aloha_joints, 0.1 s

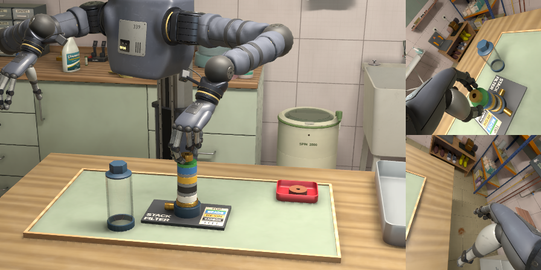R joints 81 15 -72 92 -134 94 -112, 593 8 241, 0 0 -100, 100 0 0, 96, tips 15 -12 123, 21 106 124, 4 106 125, -13 107 122, -28 104 102. L joints 98 85 -104 87 94 -48 -5, 527 540 177, -1 1 -100, -100 10 1, 39, tips 15 -20 124, 24 -74 125, 6 -73 126, -10 -40 65, -21 -39 58. Torso joints 749. Base. Camera 1604 1353 693, -77 -55 -33, -58 81 0
[1.718, 1.486, -1.810, 1.516, 1.638, -0.846, -0.093, 0.41, 0.015, -0.020, 0.124, 0.024, -0.074, 0.125, 0.006, -0.073, 0.126, -0.010, -0.040, 0.065, -0.021, -0.039, 0.058, 1.408, 0.256, -1.248, 1.606, -2.344, 1.642, -1.952, 1.00, 0.015, -0.012, 0.123, 0.021, 0.106, 0.124, 0.004, 0.106, 0.125, -0.013, 0.107, 0.122, -0.028, 0.104, 0.102, 0.749, 0.000, 0.000, 0.000]

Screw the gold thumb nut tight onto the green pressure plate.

[1.715, 1.492, -1.803, 1.634, 1.290, -0.897, 0.495, 0.41, 0.015, -0.019, 0.124, 0.024, -0.074, 0.125, 0.006, -0.073, 0.126, -0.010, -0.040, 0.066, -0.022, -0.039, 0.059, 1.408, 0.256, -1.248, 1.605, -2.345, 1.641, -1.953, 1.00, 0.015, -0.012, 0.123, 0.021, 0.106, 0.124, 0.004, 0.106, 0.125, -0.013, 0.107, 0.122, -0.028, 0.104, 0.102, 0.749, 0.000, 0.000, 0.000]
